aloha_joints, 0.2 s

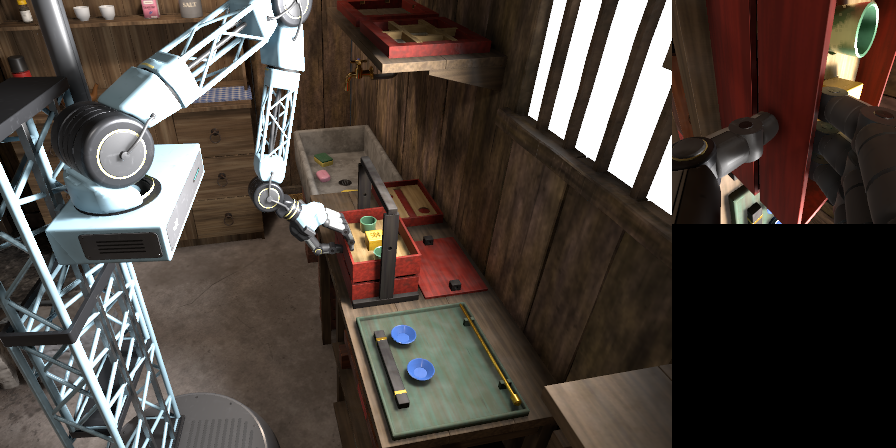R joints -47 63 -2 136 30 -61 14, 514 279 123, 72 9 -69, 68 10 73, 8, tips 0 -17 175, 30 14 178, 0 14 178, -30 14 178. Torso joints 733. Base. Camera 449 -827 937, 4 83 -56, 100 -5 -1
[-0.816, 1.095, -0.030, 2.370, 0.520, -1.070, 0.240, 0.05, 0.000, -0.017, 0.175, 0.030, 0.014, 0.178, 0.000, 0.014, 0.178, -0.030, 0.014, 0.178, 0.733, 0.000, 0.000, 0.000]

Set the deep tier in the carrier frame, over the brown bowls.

[-0.823, 1.128, -0.027, 2.365, 0.522, -1.130, 0.265, 0.00, 0.000, -0.002, 0.169, 0.030, 0.003, 0.173, 0.000, 0.003, 0.173, -0.030, 0.003, 0.173, 0.733, 0.000, 0.000, 0.000]
